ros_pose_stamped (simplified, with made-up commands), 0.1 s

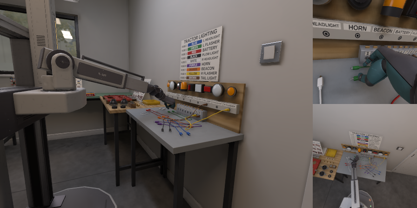R 751 376 825, 25 45 -86, 94 -33 10, 10, tips 15 27 122, 15 68 123, 6 36 87, -9 32 78, -18 32 70. Base. Camera 334 -853 1074, 23 96 -17, 97 -23 2
pose: {position: {x: 0.7508, y: 0.3762, z: 0.8253}, orientation: {x: -0.779, y: -0.568, z: -0.244, w: 0.111}}
gripper: {position: 0.0104}
thumb: {thumb_x: 0.0153, thumb_y: 0.0270, thumb_z: 0.1219}
index: {index_x: 0.0154, index_y: 0.0684, index_z: 0.1228}
middle: {middle_x: 0.0065, middle_y: 0.0364, middle_z: 0.0869}
ring: {ring_x: -0.0090, ring_y: 0.0315, ring_z: 0.0784}
little: {little_x: -0.0180, little_y: 0.0319, little_z: 0.0697}
base: {forward: 0.0000, left: 0.0000, turn_left: 0.000}

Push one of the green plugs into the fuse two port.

pose: {position: {x: 0.7681, y: 0.3891, z: 0.8162}, orientation: {x: -0.784, y: -0.560, z: -0.245, w: 0.111}}
thumb: {thumb_x: 0.0151, thumb_y: 0.0269, thumb_z: 0.1219}
middle: {middle_x: 0.0057, middle_y: 0.0358, middle_z: 0.0868}
ring: {ring_x: -0.0090, ring_y: 0.0314, ring_z: 0.0778}
little: {little_x: -0.0179, little_y: 0.0322, little_z: 0.0705}
